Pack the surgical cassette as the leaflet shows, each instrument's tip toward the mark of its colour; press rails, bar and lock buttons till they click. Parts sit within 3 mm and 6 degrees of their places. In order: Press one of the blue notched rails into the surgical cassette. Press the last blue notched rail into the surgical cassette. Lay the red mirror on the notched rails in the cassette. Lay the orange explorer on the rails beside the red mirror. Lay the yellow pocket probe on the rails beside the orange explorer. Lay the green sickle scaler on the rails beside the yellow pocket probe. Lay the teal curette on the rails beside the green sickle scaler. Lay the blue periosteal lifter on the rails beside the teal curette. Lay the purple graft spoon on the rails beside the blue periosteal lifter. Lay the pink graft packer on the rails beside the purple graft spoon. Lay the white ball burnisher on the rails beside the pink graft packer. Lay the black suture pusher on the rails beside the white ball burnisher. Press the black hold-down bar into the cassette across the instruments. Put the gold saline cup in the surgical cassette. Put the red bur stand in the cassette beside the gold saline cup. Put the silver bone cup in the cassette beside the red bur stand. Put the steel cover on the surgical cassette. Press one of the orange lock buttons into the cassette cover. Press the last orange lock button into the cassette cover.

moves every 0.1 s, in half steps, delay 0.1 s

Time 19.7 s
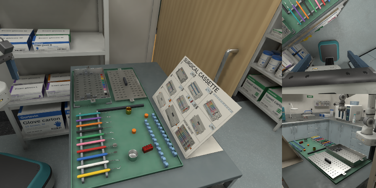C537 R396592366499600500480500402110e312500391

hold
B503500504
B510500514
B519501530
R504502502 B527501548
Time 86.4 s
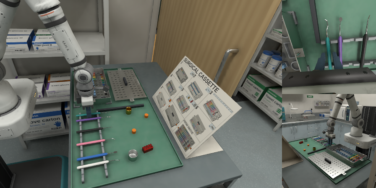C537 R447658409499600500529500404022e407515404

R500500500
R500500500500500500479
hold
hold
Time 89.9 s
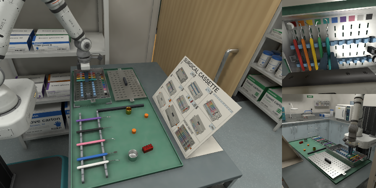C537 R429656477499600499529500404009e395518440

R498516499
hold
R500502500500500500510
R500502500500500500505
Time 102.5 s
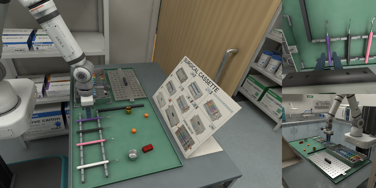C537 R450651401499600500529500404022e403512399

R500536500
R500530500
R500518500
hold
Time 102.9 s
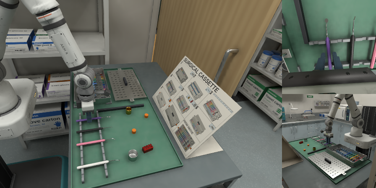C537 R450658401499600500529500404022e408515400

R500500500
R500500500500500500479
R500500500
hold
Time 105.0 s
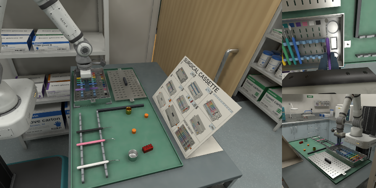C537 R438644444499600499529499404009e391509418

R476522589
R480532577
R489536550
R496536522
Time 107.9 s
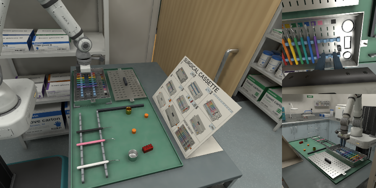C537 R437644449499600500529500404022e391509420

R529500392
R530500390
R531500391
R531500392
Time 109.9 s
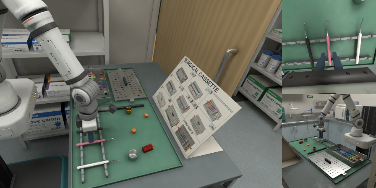C537 R460650368499600501529501404022e407516383

R500516500
R500532500
R500536500
R500530500
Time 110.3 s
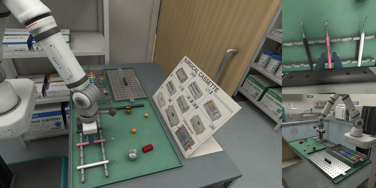C537 R460656368499600501529501404022e411518382

R500518500
R500506500
hold
R500500500500500500479
R500500500
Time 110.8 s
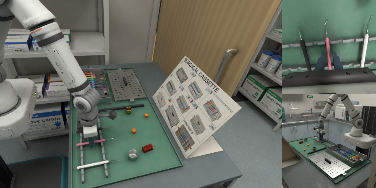C537 R460658368499600500529501404022e413520382

hold
hold
hold
hold
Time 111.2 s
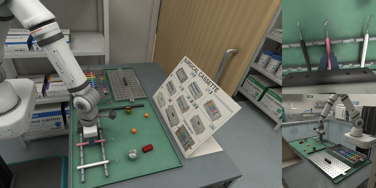C537 R460658368499600501529501404009e413520382

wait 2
R500488500
R501472503
R497452516
R489442537
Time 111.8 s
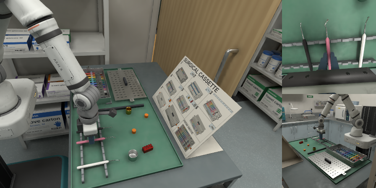C537 R460652370499600501529501404009e408517384

R482450565
R475468588
R474484599
R472492602
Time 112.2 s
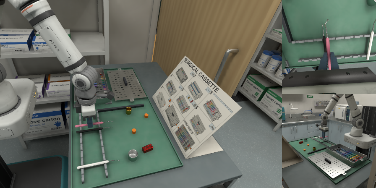C537 R455645387499600500529500404009e400511393

R472498602
R472500602
R472500602
R472500602
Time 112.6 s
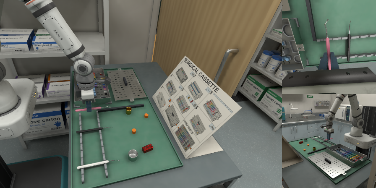C537 R449644409499600499529500404009e396509403

R470502601
R472500602
R471500604
R471500604
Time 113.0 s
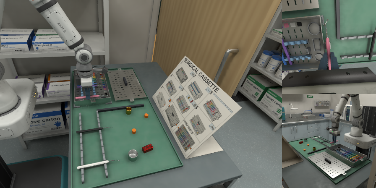C537 R443644428499600499529500404009e393508410

R474504603
R475508601
R473518596
R476528584
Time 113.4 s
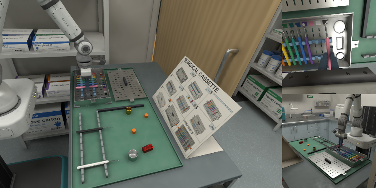C537 R436646452499600499529499404009e392510423

R486536556
R496538527
R500528509
R499516502
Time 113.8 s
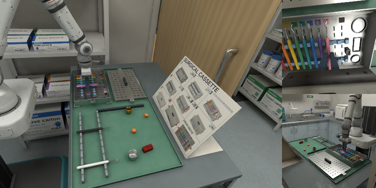C537 R434653460499600500529500404009e396514430

R500506500
R500502500
hold
hold
R500508500
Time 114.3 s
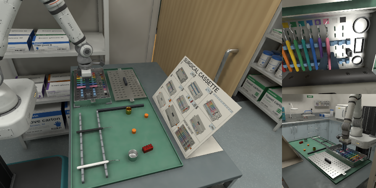C537 R434654460499600500529500404009e397515431

R500516500
R500518500
R498514499
R498508499
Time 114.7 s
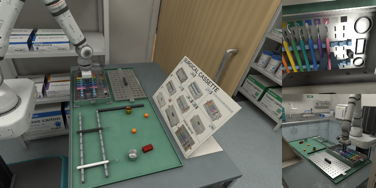C537 R434657460499600500529500404009e399517432

R500502500500500500510
R500500500500500500505
hold
R500500500
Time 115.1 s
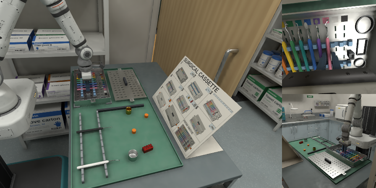C537 R434658460499600500529500404018e399517432

hold
hold
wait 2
R500488500
R501472498
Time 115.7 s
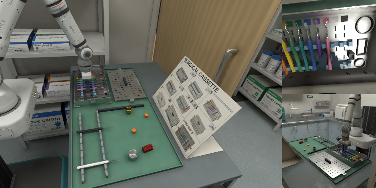C537 R434658460499600500529500404014e399516432

R503450490
R506438474500500500508
R515452443
R524474414
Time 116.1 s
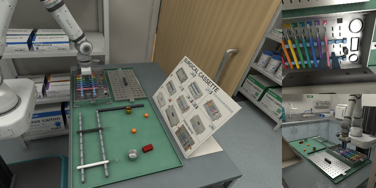C537 R435647456499600500529500404016e392511423

R530490399
R529496396
R529498396
R529500396
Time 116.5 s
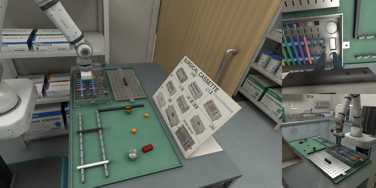C537 R441645435499600501529501404022e393509413

R531502397
R531502397
R530500394
R530500394
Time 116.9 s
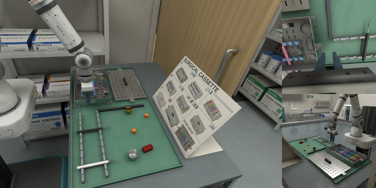C537 R448645413499600501529501404022e396509403

R529500396
R531502397
R531500397
R530500394
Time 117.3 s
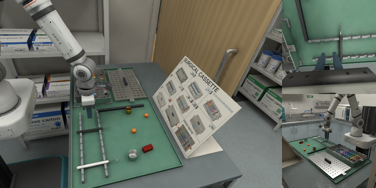C537 R454645390499600501529501404022e400511393

R530500394
R529502396
R531502397
R531502397
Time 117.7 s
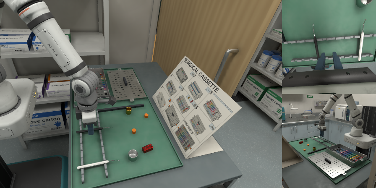C537 R460645368499600501529502404022e404514383

R530506399
R525512408
R519518434
R510522461
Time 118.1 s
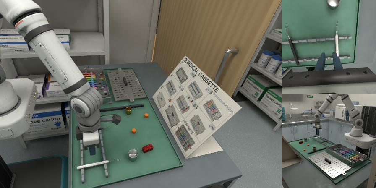C537 R467647347499600501529502404022e409520373

R505518485
R502514496
hold
hold
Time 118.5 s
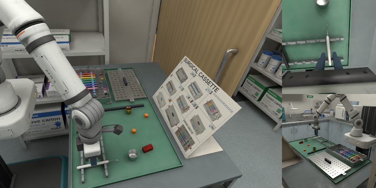C537 R468650344499600501529501404022e411522371

hold
R498516499
R498532499
R500538500
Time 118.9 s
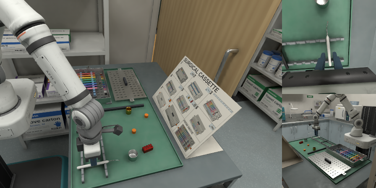C537 R467653344499600501529501404022e413523370

R500530500
R500518500
hold
R500500500
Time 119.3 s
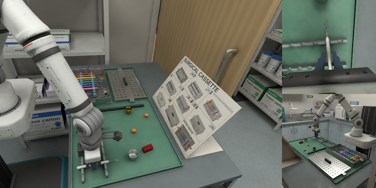C537 R467658344499600501529501404022e416526369

R500498500500500500479
hold
R500500500
hold
hold
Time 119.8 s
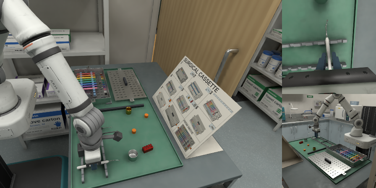C537 R467658344499600501529501404009e416526369

hold
hold
hold
R500486500
R499470502
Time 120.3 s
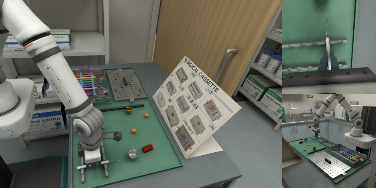C537 R467657344499600501529501404009e415525369

R495450520
R489438541
R481448571
R472470593
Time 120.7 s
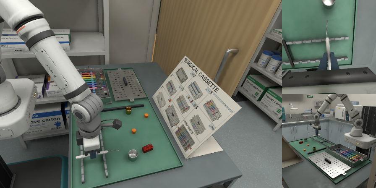C537 R466647350499600500529501404009e410520374

R470488606
R469496608
R469500608
R469500608
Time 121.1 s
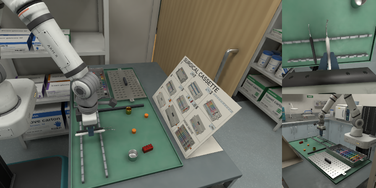C537 R458644376499600500529500404009e402512388

R469500608
R469500608
R471500608
R471500608
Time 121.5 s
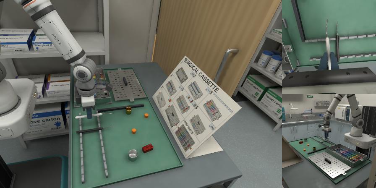C537 R452644396499600500529500404009e398510396

R469500608
R469500608
R470500610
R470500610
